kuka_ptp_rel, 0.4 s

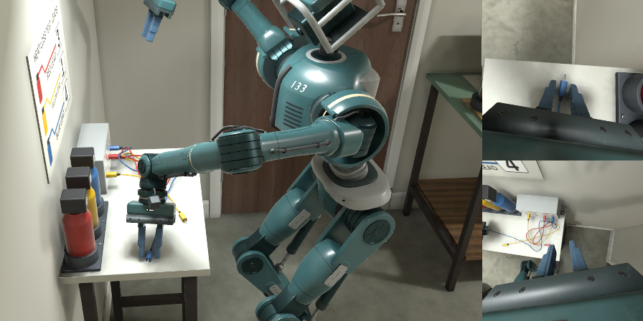R joints 145 67 -109 103 -73 96 -154, 431 -341 360, 38 7 -92, 17 -98 0, 27. L joints 100 19 -126 86 -98 80 -40, 526 195 16, 16 46 -87, 95 -32 1, 27. Torso joints 330. Base. Camera 645 1280 966, -25 -81 -53, -96 28 3

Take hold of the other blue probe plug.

L: PTP_REL {A1 -0.03, A2 -0.05, A3 -0.04, A4 -0.05, A5 0.02, A6 -0.01, A7 0.00}
L: GRIP(0.0)
